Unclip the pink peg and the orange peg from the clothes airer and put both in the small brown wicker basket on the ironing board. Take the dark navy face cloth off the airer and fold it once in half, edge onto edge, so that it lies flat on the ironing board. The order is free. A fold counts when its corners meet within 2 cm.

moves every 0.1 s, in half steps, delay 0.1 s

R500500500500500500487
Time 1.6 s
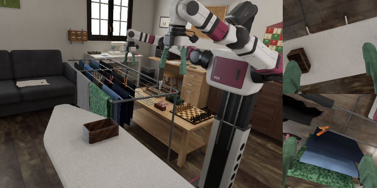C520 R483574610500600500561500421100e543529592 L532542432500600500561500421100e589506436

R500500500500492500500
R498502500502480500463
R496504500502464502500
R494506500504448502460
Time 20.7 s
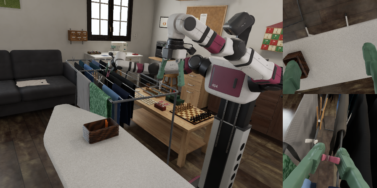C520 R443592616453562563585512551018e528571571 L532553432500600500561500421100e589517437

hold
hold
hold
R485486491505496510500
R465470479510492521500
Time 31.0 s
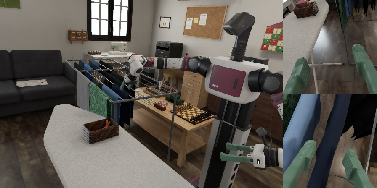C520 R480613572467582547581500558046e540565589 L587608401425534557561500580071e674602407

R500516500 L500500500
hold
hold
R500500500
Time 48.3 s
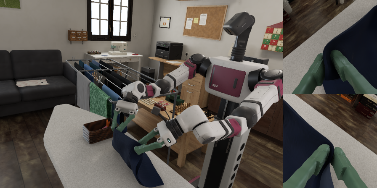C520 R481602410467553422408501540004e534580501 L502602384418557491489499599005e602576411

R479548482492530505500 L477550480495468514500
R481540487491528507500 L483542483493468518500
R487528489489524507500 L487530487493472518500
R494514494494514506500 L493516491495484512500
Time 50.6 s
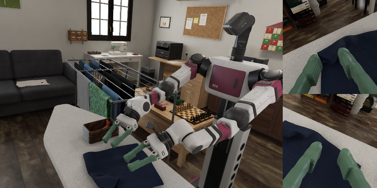C520 R477611406445544429421500561028e539581495 L497611379417544466462500593028e599580417

R506448531502500496515 L537446493504500496515
R496442558507500490500 L565446467507500490500
R492444580511496485534 L586452448511502485533
R497452592515492483500 L598460447512506479500
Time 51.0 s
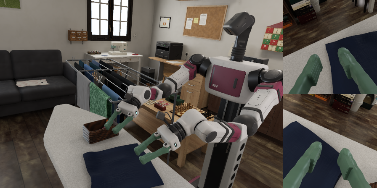C520 R476600416447549431421502561028e537586502 L507600375419549468462498593028e606586413

R507458599519490483540 L605462458512508477540
R518462602523486484540 L611462470510512477540
R529466598523484486540 L613464484508516475540
R535474591523484488540 L612468498506518474540
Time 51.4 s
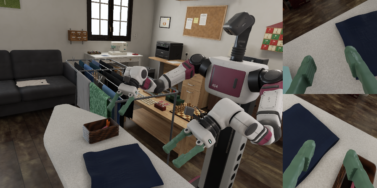C520 R479590438460565435416502555053e529584516 L531592366427564477468497595053e620583400

R534480577523486490540 L598474505504516476540
R526488554519490493533 L572484505503512480533
R516494531510494497500 L542492503501508486500
R505498512504496498500 L516496501
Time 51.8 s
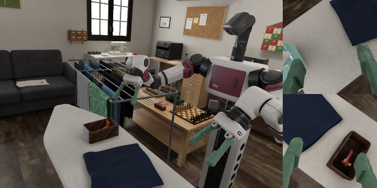C520 R486586453469575442412500548089e525581526 L550587367436576485477500597089e631579392

R500500502502498498500 L502498500502502498500
hold
L500500500
L502506502500502504500
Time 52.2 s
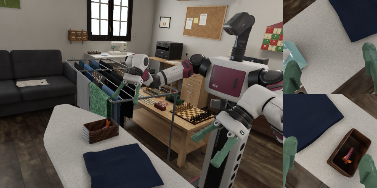C520 R486587453470576443412500547100e525581527 L551586367437577487479499598100e632578391

L507520509497502514500
R500500500 L513536515496504524500
L518552521496506532500
L524562526495508538500
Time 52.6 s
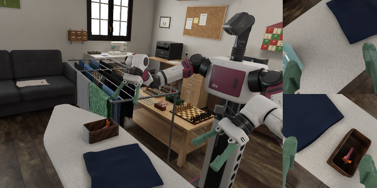C520 R486587454470576443412500547100e525581527 L553592370428568487481499598100e639584393

L526566530495508542500
L524562530495508542500
L522556526495508538500
L518548521497506534500
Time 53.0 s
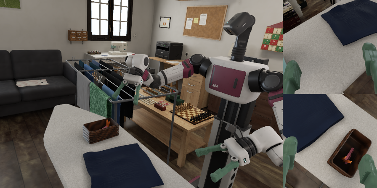C520 R486586453470576443412500547100e525581527 L559606376410543490488498599100e658601403

L515542515498504528500
L513536513496504522500
L511532513497504520500
L511530515497502520500
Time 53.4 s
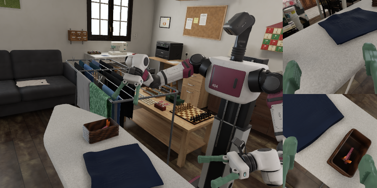C520 R486586453470576443412500547100e525581527 L562615380403524493492498600100e664612416

L511530515497502520500
L513530513497504520500
L511530513497504520500
L511526511497502518500
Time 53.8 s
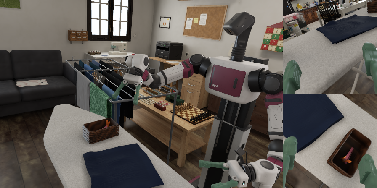C520 R486586454470576443412500547100e525581527 L565622383401509495495499600100e663617426

L507518509497500514500
L506512506497500508500
hold
hold
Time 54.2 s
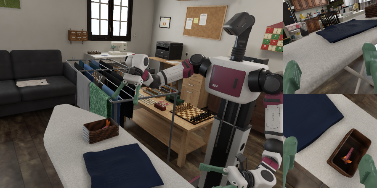C520 R486586453470576443412500547100e525581527 L567626384400500495495500600100e661620431

hold
hold
hold
hold
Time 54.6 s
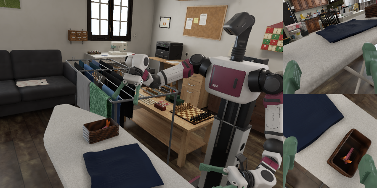C520 R486586453470576443412500547100e525581527 L566626384400500495495500600100e661620431

hold
hold
hold
hold
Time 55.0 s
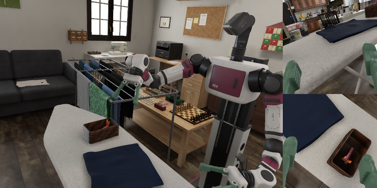C520 R486586453470576443412500547100e525581527 L566626384400500495495500600100e661620431

done
